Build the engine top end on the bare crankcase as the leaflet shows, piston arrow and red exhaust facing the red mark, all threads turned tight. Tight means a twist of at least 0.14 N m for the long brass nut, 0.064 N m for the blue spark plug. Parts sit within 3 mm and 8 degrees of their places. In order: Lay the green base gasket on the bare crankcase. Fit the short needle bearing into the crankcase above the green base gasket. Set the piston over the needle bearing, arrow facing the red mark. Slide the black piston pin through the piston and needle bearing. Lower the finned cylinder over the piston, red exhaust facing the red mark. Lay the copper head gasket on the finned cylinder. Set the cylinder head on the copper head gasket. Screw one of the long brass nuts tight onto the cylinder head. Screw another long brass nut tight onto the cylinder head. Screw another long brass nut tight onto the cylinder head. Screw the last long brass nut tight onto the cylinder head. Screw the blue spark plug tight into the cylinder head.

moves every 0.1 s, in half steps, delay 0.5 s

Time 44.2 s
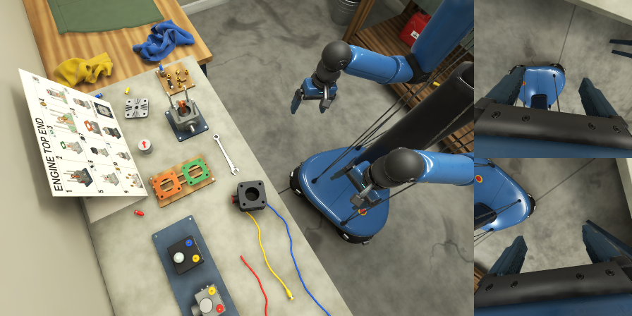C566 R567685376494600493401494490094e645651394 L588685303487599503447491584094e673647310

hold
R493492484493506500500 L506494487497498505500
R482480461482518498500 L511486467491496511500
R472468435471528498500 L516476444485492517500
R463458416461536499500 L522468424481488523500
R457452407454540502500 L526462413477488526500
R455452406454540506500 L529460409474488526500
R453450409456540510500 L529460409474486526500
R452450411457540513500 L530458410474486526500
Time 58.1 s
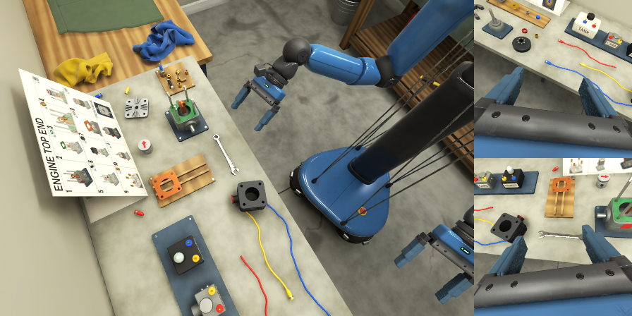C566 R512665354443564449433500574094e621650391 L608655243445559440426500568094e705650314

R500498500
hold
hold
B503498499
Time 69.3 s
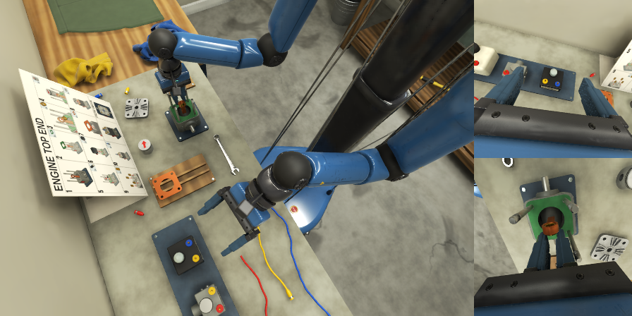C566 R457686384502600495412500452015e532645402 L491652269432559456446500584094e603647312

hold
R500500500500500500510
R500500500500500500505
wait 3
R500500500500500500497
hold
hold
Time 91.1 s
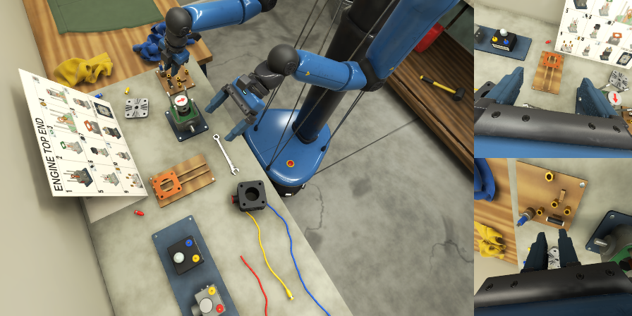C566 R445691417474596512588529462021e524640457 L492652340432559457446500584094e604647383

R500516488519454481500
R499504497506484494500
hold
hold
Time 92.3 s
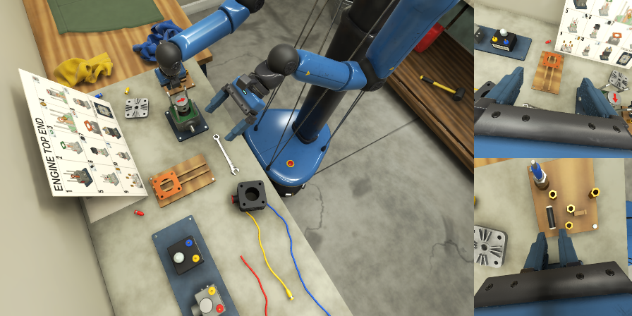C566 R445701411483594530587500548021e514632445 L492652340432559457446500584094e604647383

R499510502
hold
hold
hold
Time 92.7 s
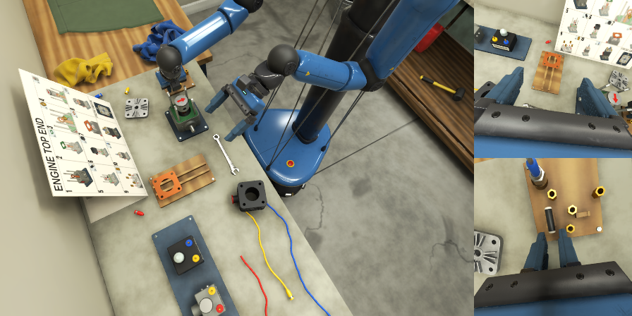C566 R444706413483594530588500548021e513632445 L492652340432559457446500584094e604647383

hold
R500498500
hold
hold
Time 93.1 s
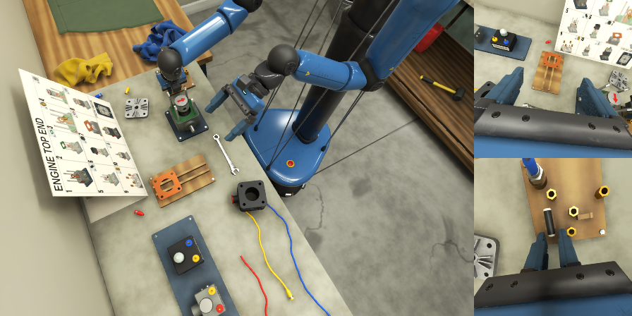C566 R444708413483594530588500548021e513632445 L492652340432559457446500584094e604647383

R500498500500500500487
hold
hold
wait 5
R503484499500514500500
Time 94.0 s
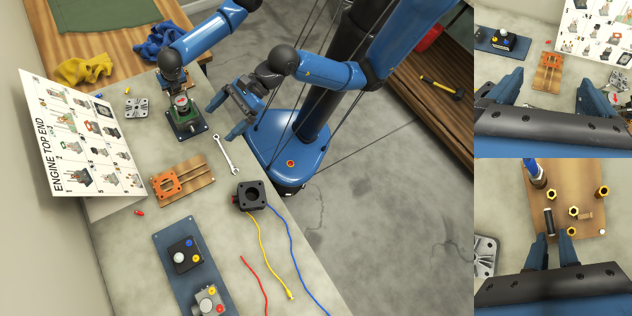C566 R444708413483594530588500548011e513632445 L492652340432559457446500584094e604647383

R504470498500532500500
R505472496500556500500
R508480495501578498500
R507480493500586500500
R507480493500586500500
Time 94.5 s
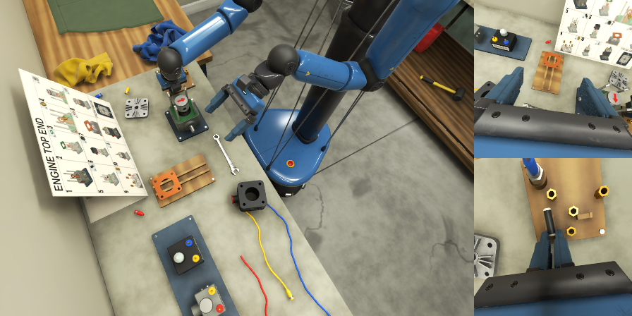C566 R445706413486594531591500541011e513631445 L492652340432559457446500584094e604647383

R509482494500588500500
R508482491500588500500
R507480488500586500500
R507480488498586499500
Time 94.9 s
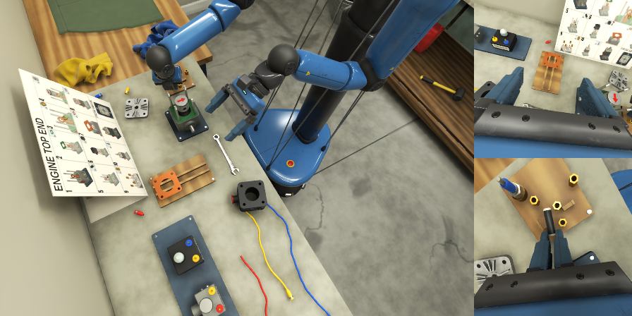C566 R446701412505594534599501484011e504624440 L492652340432559457446500584094e604647383

R506482487498588499500
R504482486500588500500
R504482486500586500500
R504482486501586498500
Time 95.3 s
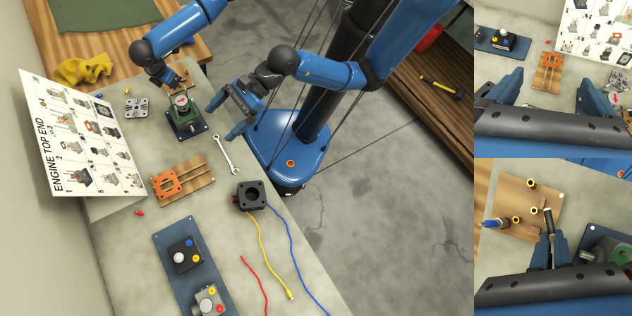C566 R448697409525594523568500426011e496617438 L492652340432559457446500584094e604647383

R501482487501588498500
R500482486500586500500
R499484487500586500500
R499484487500588500500
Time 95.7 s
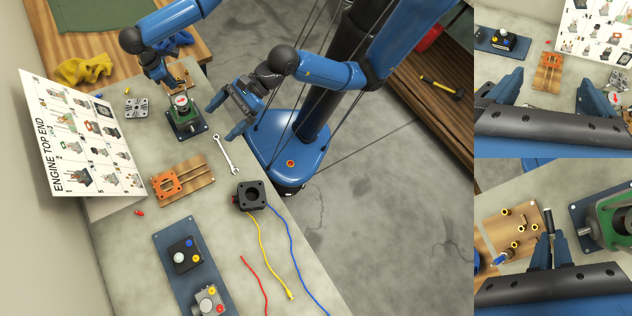C566 R449693406534594502507500400011e495619444 L492652340432559457446500584094e604647383

R500484486500588500500
R499484483500580500500
R507488474500550500500
R517494466
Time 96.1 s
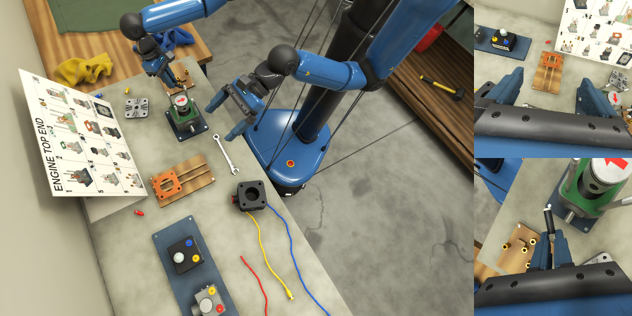C566 R448689403528594481444500417011e501627451 L492652340432559457446500584094e604647383

R512496477
R504498490
R498500499498500499500
hold
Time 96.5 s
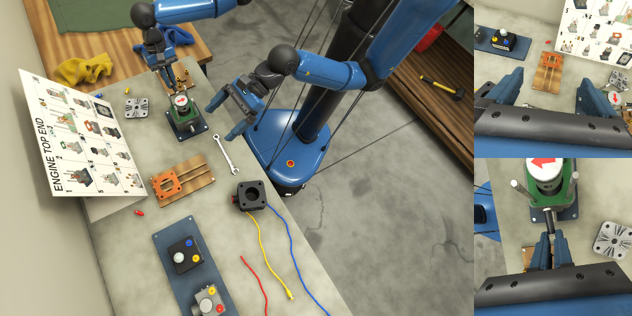C566 R449687398516594470412500452011e509633455 L492652340432559457446500584094e604647383

hold
R506498494
R508498486502502501500
R510498485
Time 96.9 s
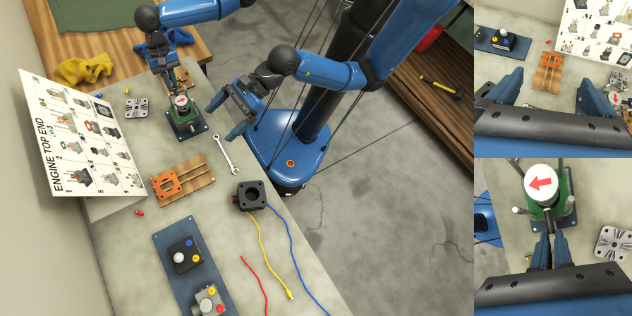C566 R450686396516594470412500452011e510633454 L492652339432559457446500584094e604647383

R508498486500502500500
R505498492
hold
hold
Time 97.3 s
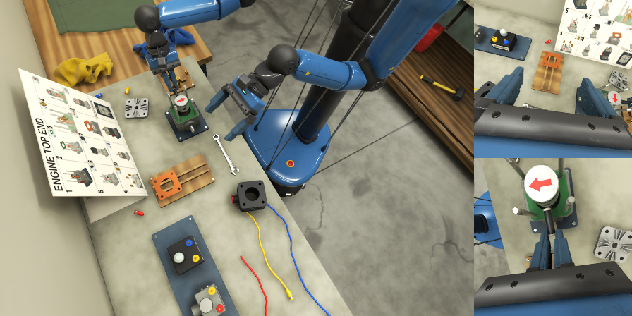C566 R451686395516594470412500453011e510633453 L492652340432559457446500584094e604647383

R504500493
R508500486
R511500483
R511498483
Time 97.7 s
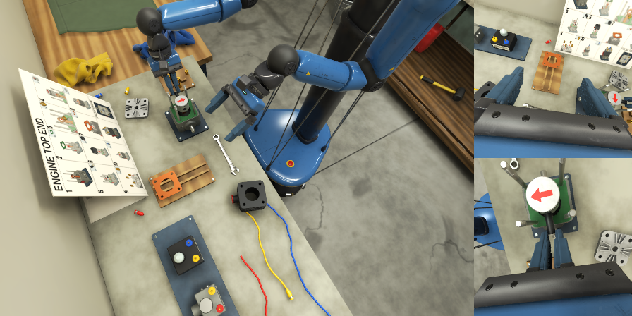C566 R452686393515594470411500454011e511633452 L492652340432559457446500584094e604647383

R510498485
R507498485
R505500492
hold
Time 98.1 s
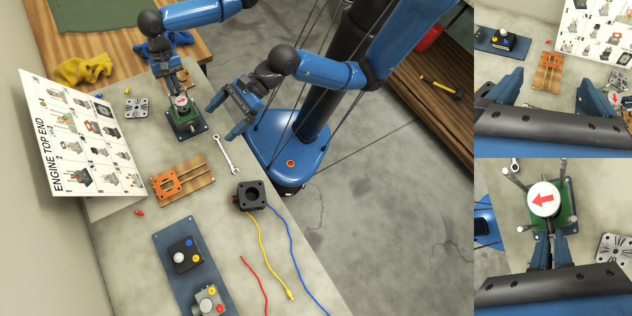C566 R454686390515594470411500454011e511633451 L492652340432559457446500584094e604647383

hold
R500498500
R500498500500500500506
hold
